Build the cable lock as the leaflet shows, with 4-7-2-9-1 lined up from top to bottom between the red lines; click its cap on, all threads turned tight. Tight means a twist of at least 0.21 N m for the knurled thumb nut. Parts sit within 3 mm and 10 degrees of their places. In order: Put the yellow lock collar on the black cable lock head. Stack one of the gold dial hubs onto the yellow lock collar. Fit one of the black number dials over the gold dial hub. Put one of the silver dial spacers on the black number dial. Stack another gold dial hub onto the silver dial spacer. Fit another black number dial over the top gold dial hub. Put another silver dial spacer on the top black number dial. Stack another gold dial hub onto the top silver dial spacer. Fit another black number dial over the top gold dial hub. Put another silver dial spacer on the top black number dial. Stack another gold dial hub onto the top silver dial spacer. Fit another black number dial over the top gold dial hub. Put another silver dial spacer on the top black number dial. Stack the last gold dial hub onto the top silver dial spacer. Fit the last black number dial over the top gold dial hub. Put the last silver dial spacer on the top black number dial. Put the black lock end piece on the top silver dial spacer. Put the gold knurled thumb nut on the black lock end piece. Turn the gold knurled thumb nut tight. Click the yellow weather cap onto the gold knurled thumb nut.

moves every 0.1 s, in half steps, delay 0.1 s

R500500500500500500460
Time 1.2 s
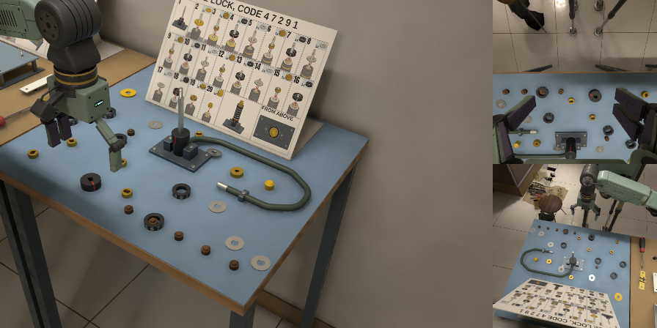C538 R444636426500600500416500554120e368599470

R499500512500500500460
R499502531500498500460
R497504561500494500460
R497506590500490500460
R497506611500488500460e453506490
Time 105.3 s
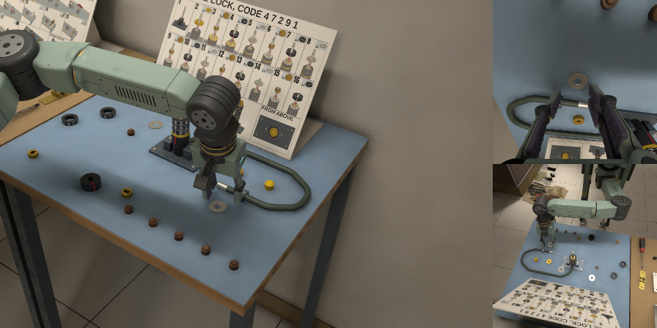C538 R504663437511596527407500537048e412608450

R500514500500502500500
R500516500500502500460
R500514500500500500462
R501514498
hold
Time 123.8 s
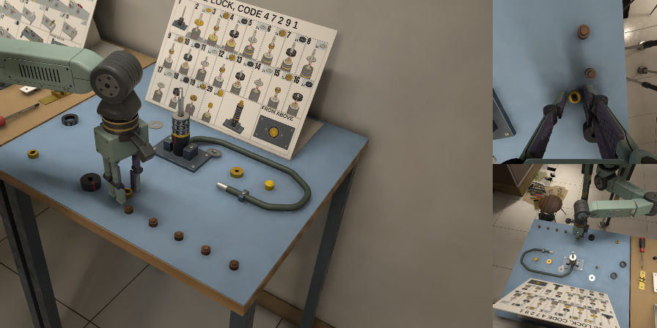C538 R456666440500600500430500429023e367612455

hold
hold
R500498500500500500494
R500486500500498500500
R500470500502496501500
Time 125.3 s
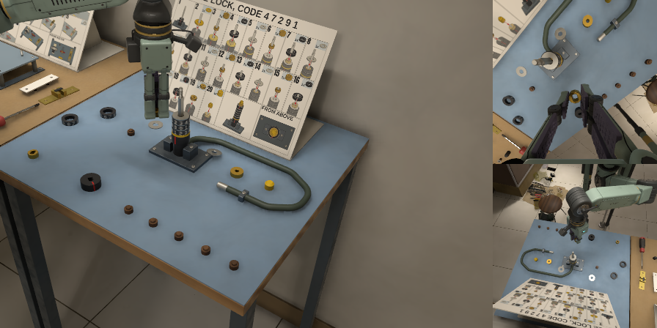C538 R471626463500600499538499408020e386591448

R541460561503446499500
R534480550503464499500
R526494537503482499500
R516500526
R508502513502500501500
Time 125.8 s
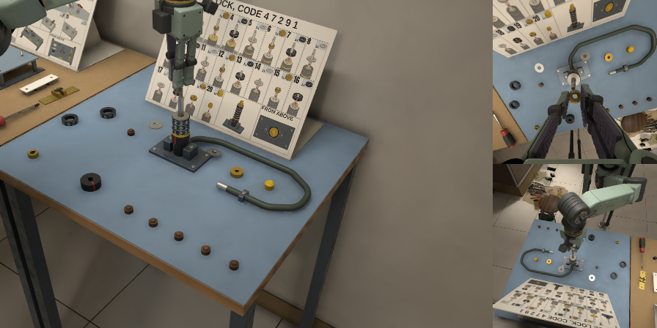C538 R479620475500600500564500423020e400589445

hold
hold
hold
hold
R499512502
R501524503
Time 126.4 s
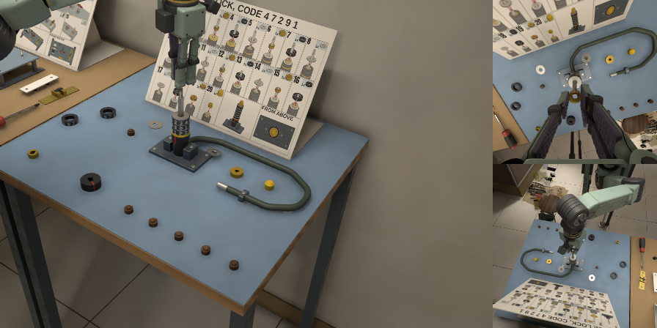C538 R480621476499600500564500423020e400590445

R501532503
R500534500499500497500
R498534499
R500532500
R500540500
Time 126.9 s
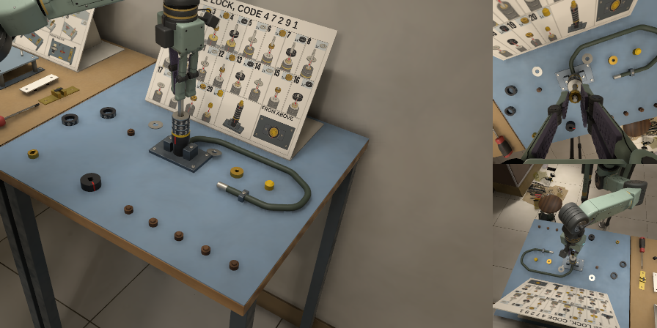C538 R480630476501600500564500423020e397593448

R500550500
R500544500
R500530500
R500514500
hold
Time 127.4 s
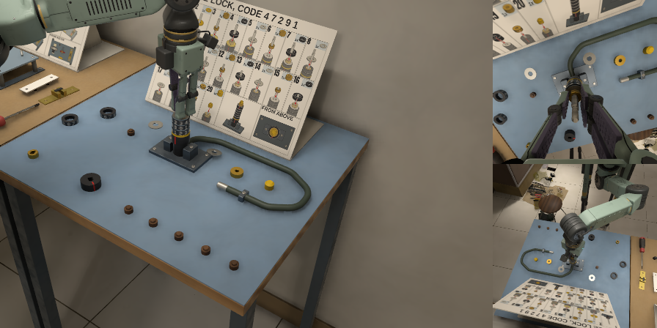C538 R480640476500600500564500423020e395597450

hold
R500502500500500500529
hold
hold
hold
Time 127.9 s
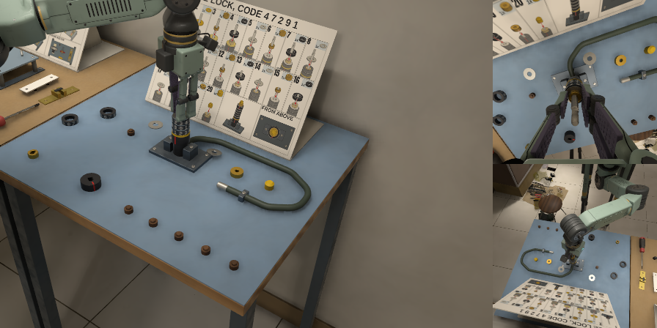C538 R480640476500600500564500423031e395597450

hold
hold
hold
hold
R500488500
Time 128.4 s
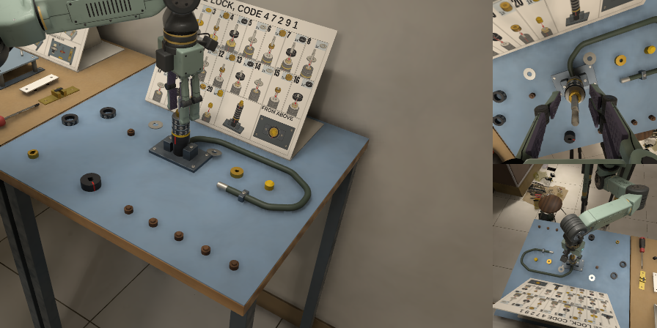C538 R480640476501600500564500423049e395597450

R500470500
R500446500500504500500
R500424500499508502500
R494424506499508502500
R482446517499508502500
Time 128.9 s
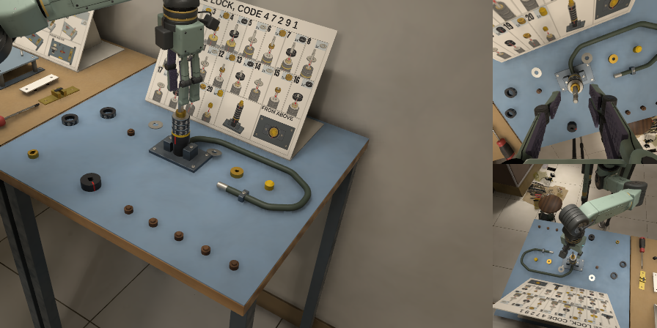C538 R479625476500600499561499420049e399591446

R462476535498510506500
R441500555496512509500
R426528566491516513500
R421554570488518518500
R418572575488520525500
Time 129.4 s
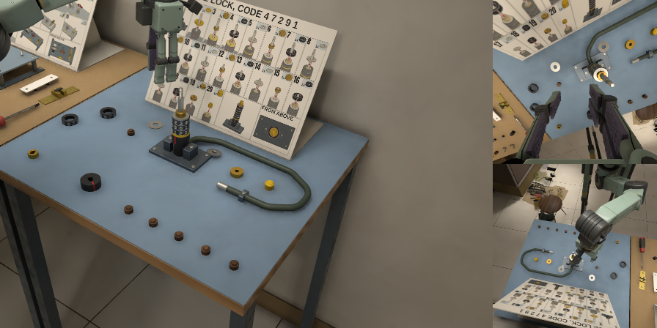C538 R463627491490599493550499413049e397595448

R419580573489522527500e514530512
R422580568490522525500e516524508
R424576567490518525500e523532506
R431576562493516522500e522538510
R448570549496512517500
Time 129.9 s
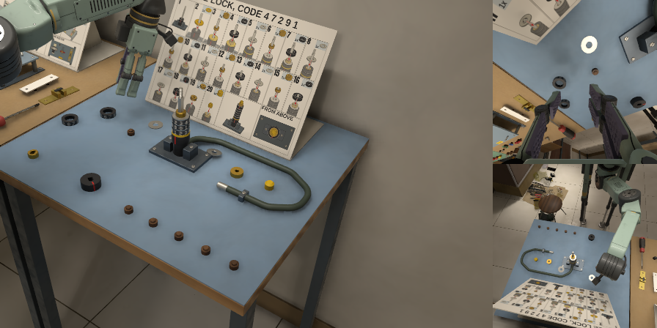C538 R442649509466593487533499406049e402604451

R466556533499508512500
R484540516
R494526506
hold
R499502502
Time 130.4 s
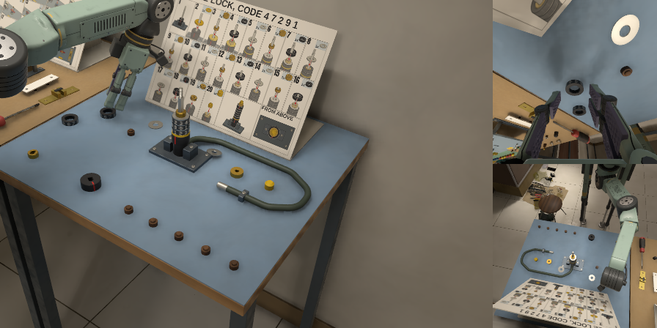C538 R437658514461591488530500405049e402609453

hold
hold
hold
R498502499503502492500
R494504498506502485500
R489504498508500474500
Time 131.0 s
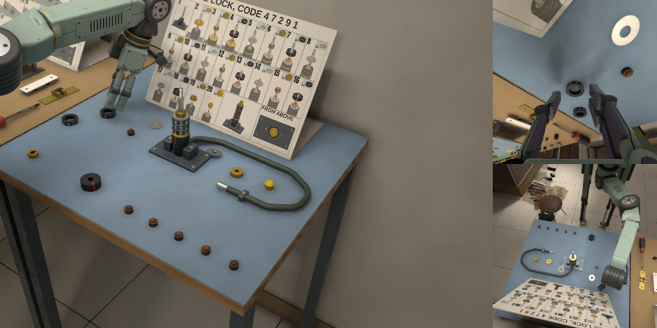C538 R436659514466593490529500404049e396607454

R488508497509500465500
R486510495511500462500
R488508497510498463500
R492512497507498471500
R494520498503500481500
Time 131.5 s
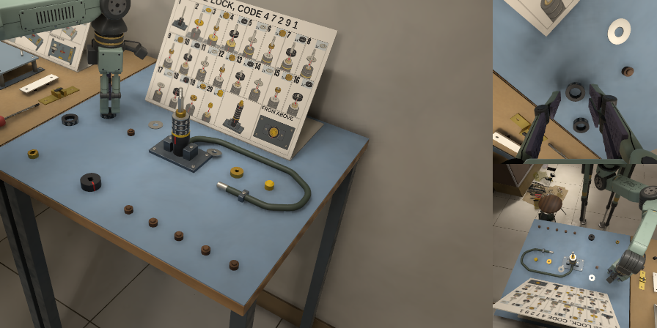C538 R433662513496600499530501405049e369604453

R496524499
R500522500501500496500
R500514500
hold
R500500500
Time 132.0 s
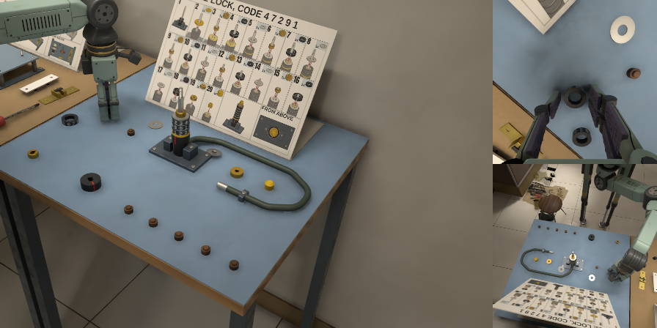C538 R432666513500600500530500404049e365606453

hold
hold
hold
R500500500500500500483
hold
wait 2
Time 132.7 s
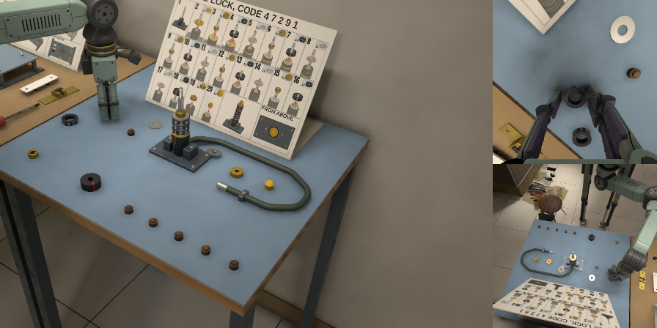C538 R433666513500600500530500404039e365607453

hold
hold
R500500500500500500492
hold
R500490500
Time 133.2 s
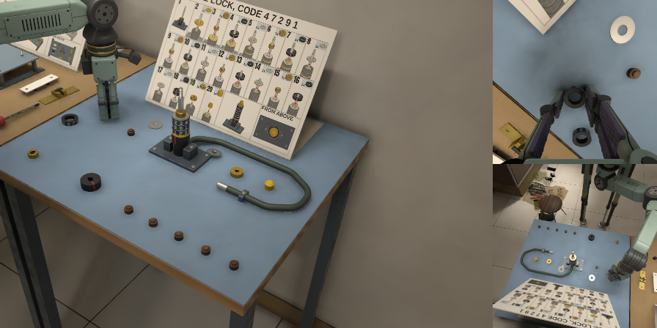C538 R433666513500600500530500404037e365607453

R500476500500502500500
R506458494500508500504
R516442487499516502500
R535430473499526502500
R557426454500538500500
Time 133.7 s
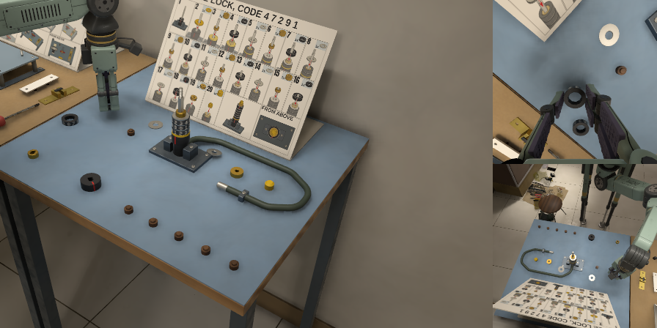C538 R435655511500600500521500402036e368601451

R574424441500550500500
R581424437500556500500
R584422433500560500500
R580426436500558500500
R581430437500556500500
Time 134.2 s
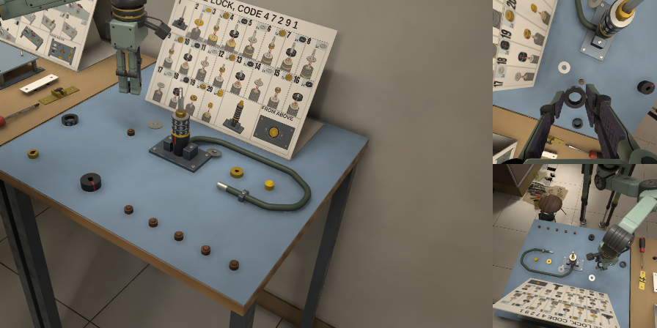C538 R456634494500600500471500404036e382593449

R584434436500552500500
R576450441500542500500
R567468447500532500500
R549488460500518500500
R532496474500508500500
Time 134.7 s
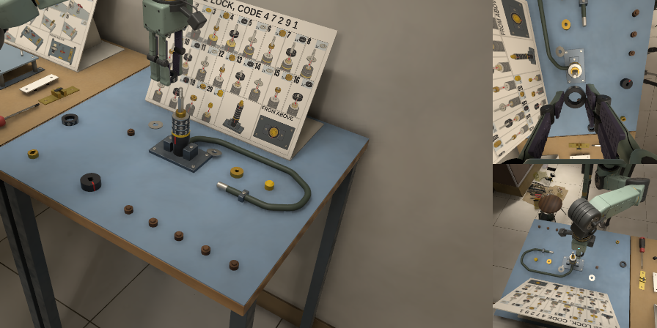C538 R476621478500600500436500423036e398590445

R519500486
R508500496
R501500498498500499500
hold
R500500500
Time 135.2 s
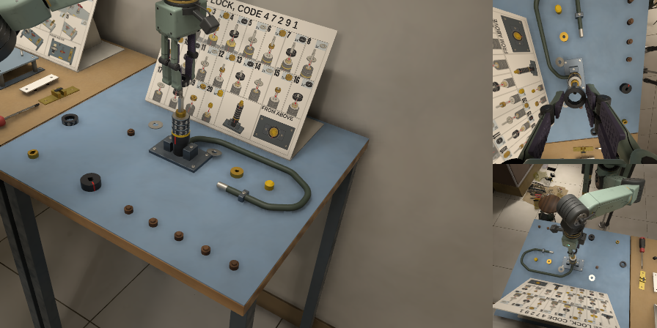C538 R480620476500600500434500424036e400590445

hold
hold
hold
R500518500
R501540498502498501500
R502558501
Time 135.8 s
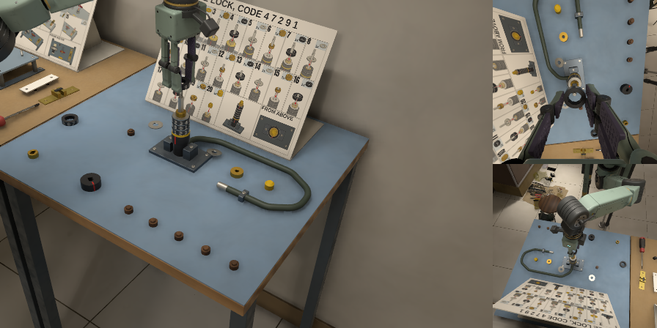C538 R480625475500600500435500424036e399591446

R500564500
R500556500
R500542500
R500530500
R500524500
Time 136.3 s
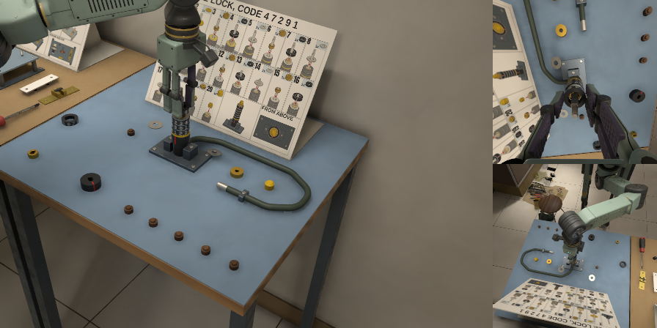C538 R480638476500600501435500424036e396597449

R500514500
hold
R500502500
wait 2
R500502500500500500511
hold
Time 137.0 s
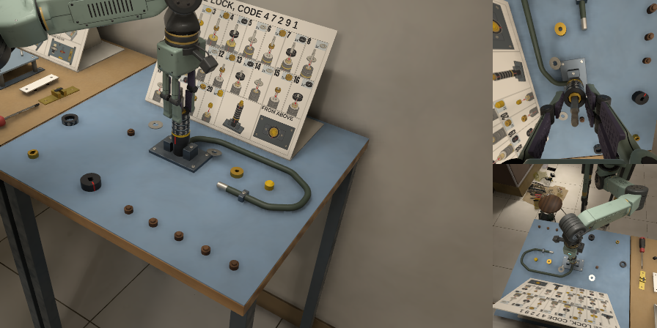C538 R480640476500600500435500424038e395597450

hold
hold
R500490500
R500476500
R500458500500506500500
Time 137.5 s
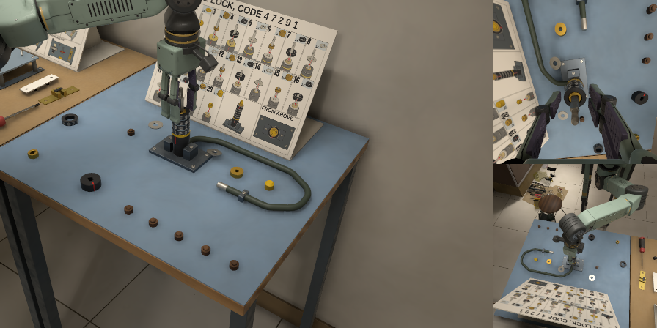C538 R480638476500600500435500424048e396596449

R500444500500516500500
R498438503500524500500
R496436509500528500500
R491454520502530501500
R482482534503530502500
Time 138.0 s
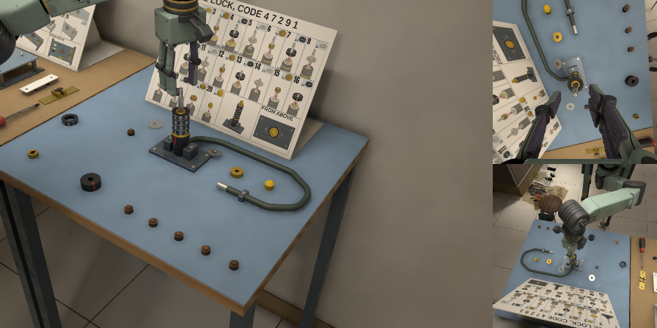C538 R479622478500600501420500440048e400592446

R475514548507536504500
R472546556513546506500
R470572562517556507500
R467590570523568506500
R466596571524570504500e431536523
